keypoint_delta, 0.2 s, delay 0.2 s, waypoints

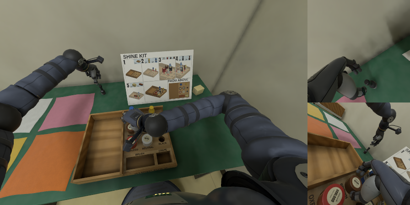R -111 472 265, -17 97 17, -72 -24 66, 54, tips 15 12 124, 23 81 125, 6 81 125, -10 40 66, -21 39 59. L -354 424 561, 0 100 0, 21 0 -98, 43, tips 15 -18 125, 24 -76 125, 6 -75 125, -10 -40 67, -21 -40 59. Base. Head -12 49. Camera 541, 0 75 66, 100 0 0

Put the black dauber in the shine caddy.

R501447500497498503503501497t500500500i500501500m500500500r500500500l500500499 L500504499499499505501499496t500500500i500501500m500501500r500500500l501500500 B500500499 E498499
